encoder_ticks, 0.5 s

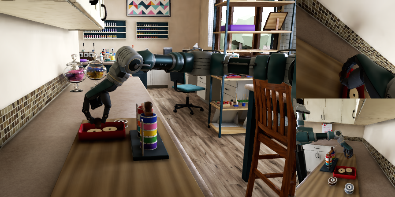R joints 91 22 -85 72 -115 66 -138, 707 -6 115, 1 -1 -100, 97 22 1, 19, tips 16 29 125, 24 63 125, 6 62 126, -10 43 56, -22 42 51. Torso joints 685. Base. Camera 373 746 366, 21 -95 -22, -98 -21 0
3085,2298,1075,2871,737,2797,472,19,16,29,125,24,63,125,6,62,126,-10,43,56,-22,42,51,685,0,0,2048

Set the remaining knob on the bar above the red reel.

3131,2485,1115,3115,808,2867,464,4,16,41,121,23,58,123,6,56,123,-11,43,55,-21,41,51,685,0,0,2048
